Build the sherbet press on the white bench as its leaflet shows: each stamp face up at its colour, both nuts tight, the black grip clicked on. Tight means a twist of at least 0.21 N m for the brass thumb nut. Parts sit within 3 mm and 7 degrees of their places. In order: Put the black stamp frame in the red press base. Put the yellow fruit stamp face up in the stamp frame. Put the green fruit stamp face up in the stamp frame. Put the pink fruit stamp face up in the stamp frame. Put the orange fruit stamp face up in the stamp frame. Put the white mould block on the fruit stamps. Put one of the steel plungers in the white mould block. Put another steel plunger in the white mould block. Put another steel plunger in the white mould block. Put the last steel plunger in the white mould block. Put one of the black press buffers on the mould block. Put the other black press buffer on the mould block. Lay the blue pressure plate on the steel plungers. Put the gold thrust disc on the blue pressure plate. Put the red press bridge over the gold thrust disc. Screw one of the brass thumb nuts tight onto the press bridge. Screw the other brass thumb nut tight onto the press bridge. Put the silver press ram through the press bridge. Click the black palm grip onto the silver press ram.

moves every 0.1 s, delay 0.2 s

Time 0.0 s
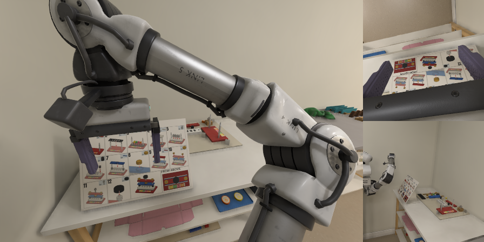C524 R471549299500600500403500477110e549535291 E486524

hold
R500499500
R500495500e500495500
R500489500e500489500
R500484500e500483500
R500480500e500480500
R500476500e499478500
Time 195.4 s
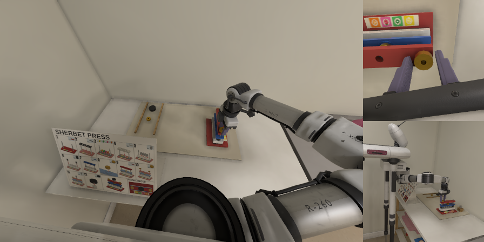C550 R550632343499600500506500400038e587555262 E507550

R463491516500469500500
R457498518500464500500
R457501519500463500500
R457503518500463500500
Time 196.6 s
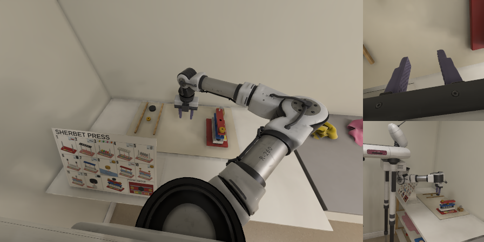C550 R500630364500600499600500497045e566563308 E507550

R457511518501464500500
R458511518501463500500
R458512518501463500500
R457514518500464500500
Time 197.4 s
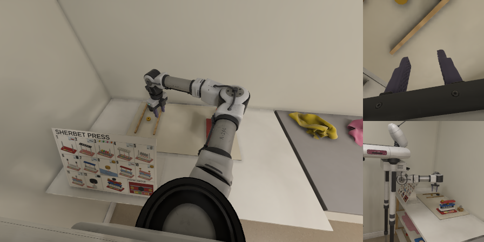C550 R462640380500600499547501588045e533573331 E507550

R463527515501469500500
R475528511501479500500
R488525506501489501500
R496515502500496501500
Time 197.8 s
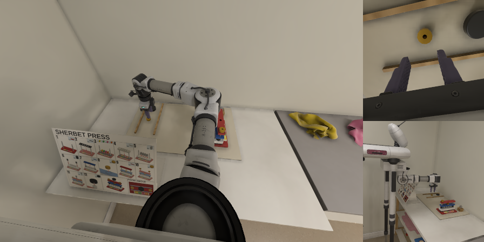C550 R445651387500600499499501600045e517581336 E507550

R500505501500499500500
hold
hold
R500503500
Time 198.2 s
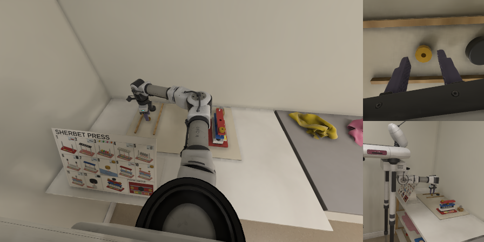C550 R443656388500600500493500600045e515583336 E507550

R500507500
R499510499
R499511500
R500509500
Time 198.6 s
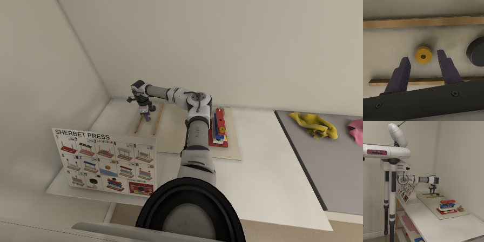C550 R443659388500600500493500600045e515584336 E507550

R500507500
hold
hold
R500500500500500500460
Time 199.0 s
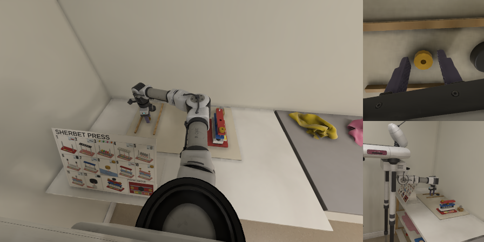C550 R443662388500600500493500600045e514586336 E507550

R500500500500500500460
R500500500500500500460
R500500500500500500460
R500500500500500500471
hold
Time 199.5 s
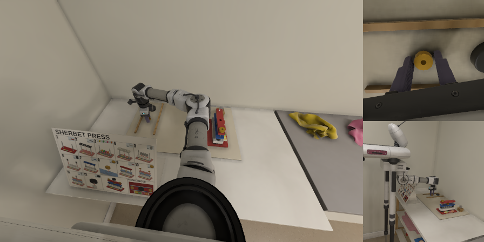C550 R443662388500600500493500600028e514586336 E507550

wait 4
R504487500500499500500
R510474499500497500500
R522467498500493500500
R533467498500490500500
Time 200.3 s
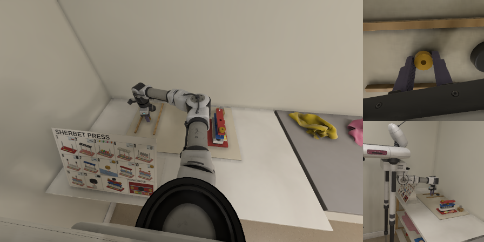C550 R444658388500600500492500600028e517583335 E507550

R541470498500488500500
R544474497499486500500e538488487
R546477497499485500500e539491484
R548480497500485500500
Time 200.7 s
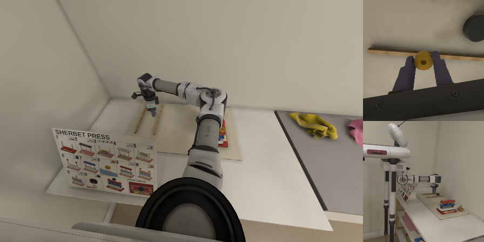C550 R459645387500600501476499597028e532575331 E507550

R548481497500485500500
R549483496499485500500
R549484496499485499500
R549485497500485499500
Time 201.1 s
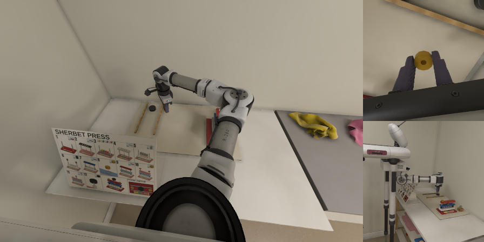C550 R480636385499600500454499589028e549571323 E507550

R549486497500484500500
R550487496500484500500
R550488496500484500500
R551488497500484500500
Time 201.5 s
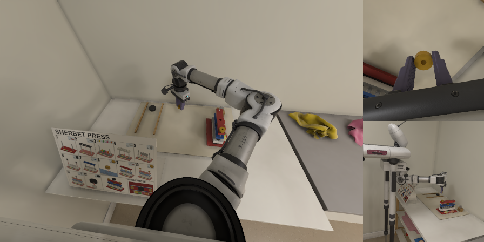C550 R502630384499600500434499575028e561568313 E507550

R551489497500484499500
R551491496500484499500
R551493496499484500500
R551494496499484500500
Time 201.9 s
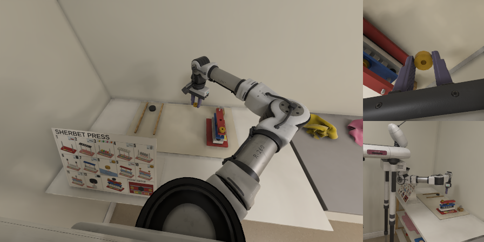C550 R524625382500600501418499557028e571567303 E507550

R551497497500484500500
R548501497500485499500
R534509497500489499500
R519515498500494500500
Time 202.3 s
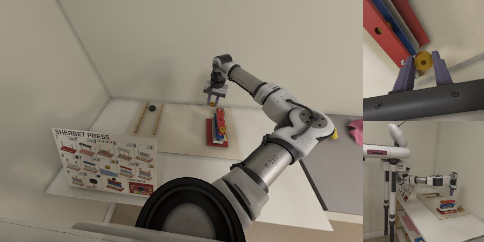C550 R546623380499600500407499535028e577567295 E507550

R508511500
hold
R500500500
hold
